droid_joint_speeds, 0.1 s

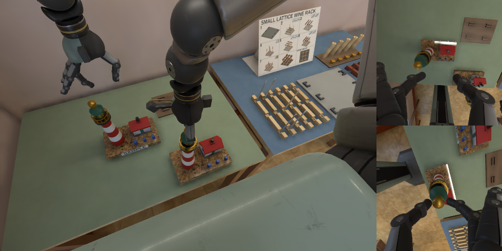R joints 131 28 -119 136 -59 19 -155, 367 -118 1098, 0 0 -100, 98 -19 0, 29, tips 0 -24 145, 23 98 133, 0 23 146, -23 102 129. L joints 129 8 -129 85 -62 41 -107, 585 76 1165, 0 1 -100, 0 -100 -1, 55, tips 0 37 145, 23 -102 129, 0 -36 147, -23 -103 129. Torso joints 817. Base. Head -21 57. Camera 121 -25 1530, 50 -19 -84, -36 -93 0

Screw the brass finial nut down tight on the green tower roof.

[0.00, 0.00, 0.00, 0.00, 0.00, 0.00, 0.00, 0.78, 0.000, 0.021, 0.001, 0.000, 0.000, 0.000, 0.000, -0.010, 0.001, 0.000, 0.000, 0.000, 0.00, 0.00, 0.00, 0.00, 0.00, 0.00, 0.00, 0.56, 0.000, 0.000, 0.000, 0.000, 0.000, 0.000, 0.000, 0.000, 0.000, 0.000, 0.000, 0.000, 0.000, 0.000, 0.000, 0.00, 0.00, 0.00]
